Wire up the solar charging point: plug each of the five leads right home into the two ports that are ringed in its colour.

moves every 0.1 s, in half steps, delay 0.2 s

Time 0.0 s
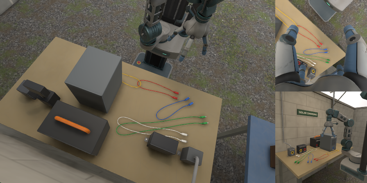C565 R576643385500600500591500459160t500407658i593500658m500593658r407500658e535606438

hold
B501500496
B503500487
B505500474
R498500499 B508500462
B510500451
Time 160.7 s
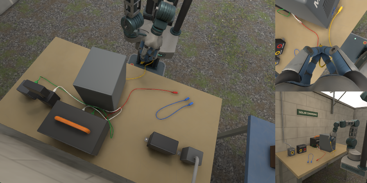C565 R531671382478593470557537573002t500492659i510500660m500513656r486500656e506605451

R602478455487492489500
R602478455487492491500t500512493i482500490m500493496r507500496
R602480455488492493500t500513493i481500490m500492496r508500496
R602480455488492493500t500512494i482500491m500493497r507500497
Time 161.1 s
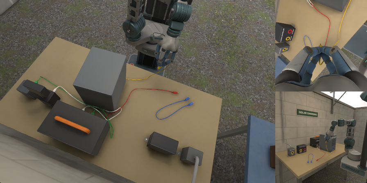C565 R553667372488591461555539573002t500492660i510500660m500513656r486500656e516606441

R602480455486492493500i481500490m500492496r509500496
R602480455486492495500i482500490m500493496r507500496
R602482453486494495500t500513493i481500489m500491495r509500495
R602482453487492497500i480500489e584520463
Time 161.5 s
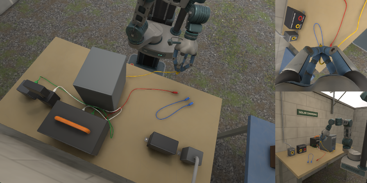C565 R576662362494588452553543573002t500492660i510500661m500513656r486500656e531607431

R602482455485492497500
R602484455485492497500
R602484453485492497500
R597488452484492500500
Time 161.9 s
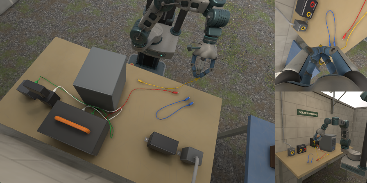C565 R598658351499583444550549571002t500492660i510500661m500513656r486500656e550611422

R584498449484492500500
R548528435482492502500
R508560422482492502500
R480576418484490502500
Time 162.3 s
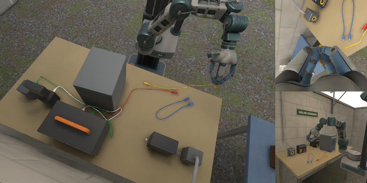C565 R618657340502576436546556569002t500492660i510500661m500513656r486500656e565616416

R471582423484490504500
R469582425485490506500
R467582424485488508500
R465582422483488508500
